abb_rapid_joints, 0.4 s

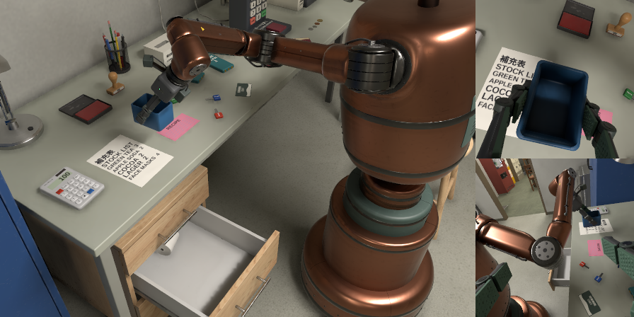R joints 74 46 -21 88 -56 86 -43, 530 -21 1182, -22 88 -42, 97 25 1, 138. L joints 88 -6 80 111 -44 -105 -66, 623 470 911, 59 4 -80, 7 -100 0, 71. Torso joints 268. Camera -155 1200 1648, 41 -63 -66, -83 -55 0
T_ROB_R: MoveAbsJ [74.0,45.8,-20.6,87.7,-55.9,85.9,-43.1], vmax, fine, tool0;
T_ROB_R: g_MoveTo 138.0;
T_ROB_L: MoveAbsJ [88.5,-6.0,79.7,110.7,-44.3,-104.7,-65.8], vmax, fine, tool0;
T_ROB_L: g_MoveTo 71.1;
Set_torso [267.9];

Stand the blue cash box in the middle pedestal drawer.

T_ROB_R: MoveAbsJ [74.0,45.9,-20.6,87.8,-55.9,85.9,-43.0], vmax, fine, tool0;
T_ROB_L: MoveAbsJ [85.4,-6.3,82.8,125.8,-49.0,-101.8,-62.9], vmax, fine, tool0;
T_ROB_L: g_MoveTo 65.2;
